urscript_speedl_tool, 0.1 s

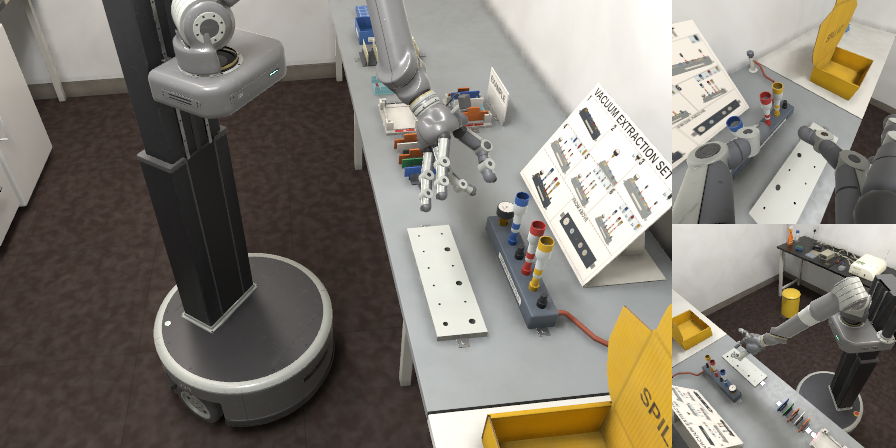R 267 756 975, 54 56 -63, -75 -2 -66, 38, tips 0 -32 175, 30 125 157, 0 29 178, -30 124 157. Base. Camera 1006, -2 67 75, 100 3 0

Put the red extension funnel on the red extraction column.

halt
